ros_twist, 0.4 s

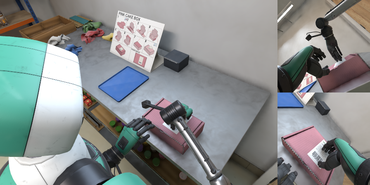R 457 -56 891, -1 0 -100, 95 30 0, 42, tips 15 18 125, 21 76 125, 4 76 125, -12 76 122, -28 78 109. L 340 -12 914, 90 -6 -42, -42 4 -91, 41, tips 15 -19 125, 21 -75 126, 4 -75 125, -12 -75 122, -27 -77 110. Base. Camera 87 -289 1510, 45 55 -71, 70 -71 -10

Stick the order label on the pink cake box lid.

right_twist: {linear: {x: -0.010, y: 0.046, z: -0.040}, angular: {x: 0.00, y: 0.00, z: 0.00}}
right_gripper: {position: 0.042}
right_thumb: {thumb_x: 0.000, thumb_y: 0.000, thumb_z: 0.000}
right_index: {index_x: 0.000, index_y: 0.000, index_z: 0.000}
right_middle: {middle_x: 0.000, middle_y: -0.003, middle_z: 0.000}
right_ring: {ring_x: 0.000, ring_y: 0.000, ring_z: 0.000}
right_little: {little_x: 0.000, little_y: 0.000, little_z: 0.000}
left_twist: {linear: {x: 0.000, y: 0.000, z: 0.000}, angular: {x: 0.00, y: 0.00, z: 0.00}}
left_gripper: {position: 0.041}
left_thumb: {thumb_x: 0.000, thumb_y: 0.000, thumb_z: 0.000}
left_index: {index_x: 0.000, index_y: 0.000, index_z: 0.000}
left_middle: {middle_x: 0.000, middle_y: 0.000, middle_z: 0.000}
left_ring: {ring_x: 0.000, ring_y: 0.000, ring_z: 0.000}
left_little: {little_x: 0.000, little_y: 0.000, little_z: 0.000}
cmd_vel: {linear: {x: 0.000, y: 0.000}, angular: {z: 0.000}}
